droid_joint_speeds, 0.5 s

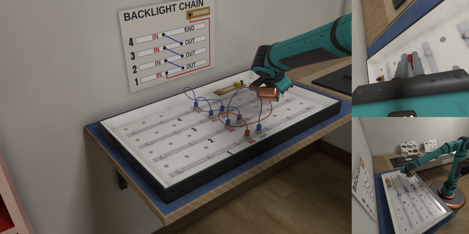R joints 39 6 110 -56 48 -54, 536 -554 70, -6 -74 -67, -77 46 -44, 12. Camera 276 534 554, 49 -72 -48, -84 -53 -7

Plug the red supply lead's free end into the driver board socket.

[-0.01, -0.01, -0.02, 0.18, -0.31, 0.48, 1.00]
